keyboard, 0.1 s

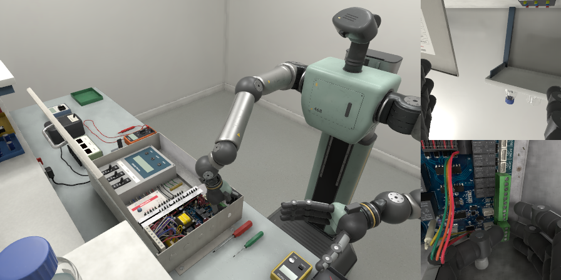R 52 810 711, 28 96 9, 68 -26 69, 6, tips 0 5 137, 23 34 147, 0 28 148, -23 33 147. L 205 541 400, -96 8 -28, 28 0 -96, 126, tips 0 76 145, 23 -74 147, 0 -74 147, -23 -74 147. Camera 874, 0 57 82, 100 1 0

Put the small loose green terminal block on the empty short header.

R> f3 x6
